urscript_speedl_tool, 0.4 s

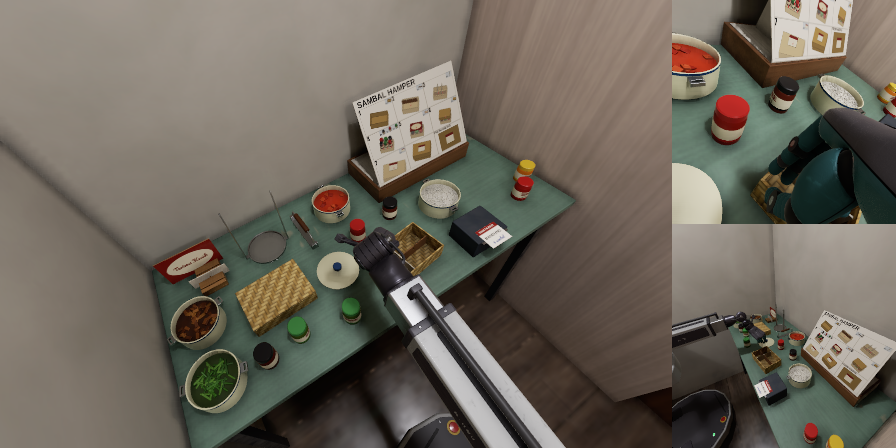R 26 742 491, -21 97 13, 53 0 85, 10, tips 15 35 122, 24 60 122, 7 60 123, -8 31 78, -18 32 70. Base. Camera 847, -8 77 63, 99 11 0

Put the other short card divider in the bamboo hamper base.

speedl(in_tool([0.204, -0.106, 0.059, 0.16, -0.02, -0.54]), a=5)
rq_move(226)
set_thumb([0.000, 0.000, 0.000])
set_index([0.000, 0.000, 0.000])
set_middle([0.000, 0.000, 0.000])
set_ring([0.000, 0.000, 0.000])
set_little([0.000, 0.000, 0.000])
set_base([0.000, 0.000, 0.000])
